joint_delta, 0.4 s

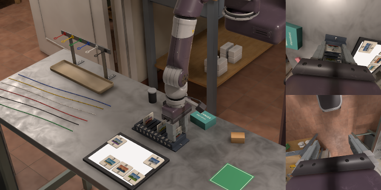R joints -34 8 27 102 0 42 34, 349 11 285, 0 0 -100, 0 100 0, 94. L joints 96 55 22 83 1 20 -97, 20 605 45, 1 0 -100, 0 100 0, 50. Torso joints 855. Camera -785 1543 1043, 59 -58 -56, -73 -68 -7

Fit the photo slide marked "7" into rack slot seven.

L500473498518500511500496
